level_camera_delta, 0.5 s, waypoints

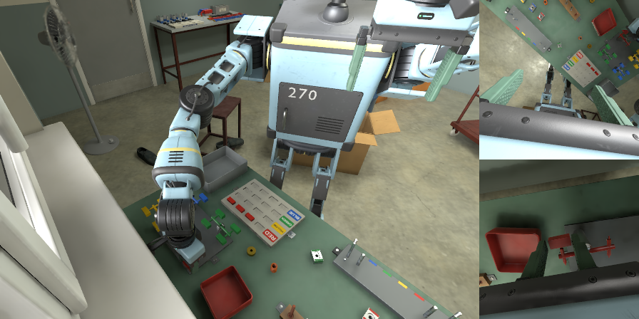R -134 657 352, 0 100 1, -73 0 69, 39. L 246 171 392, 0 100 1, -96 0 29, 110. Base. Camera 1509, 0 64 77, 100 -1 0

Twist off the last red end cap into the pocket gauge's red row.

R500500500500488500461 L500500500 B500500500
